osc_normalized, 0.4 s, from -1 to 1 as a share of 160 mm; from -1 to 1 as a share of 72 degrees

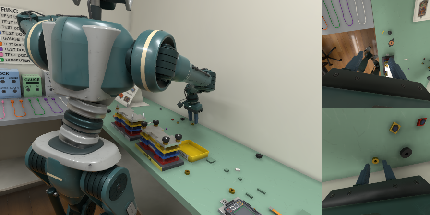R 654 -229 849, 25 -13 -96, 49 87 1, 36. L 400 308 1128, 1 1 -100, 64 -77 0, 72. Base. Camera -527 -470 1269, 89 35 -29, 39 -91 11

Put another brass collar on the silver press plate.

[0.004, -0.004, -0.066, 0.000, 0.000, 0.000, 0.35, 0.000, 0.000, 0.000, 0.000, 0.000, 0.000, -0.32, 0.000, 0.000, 0.000]
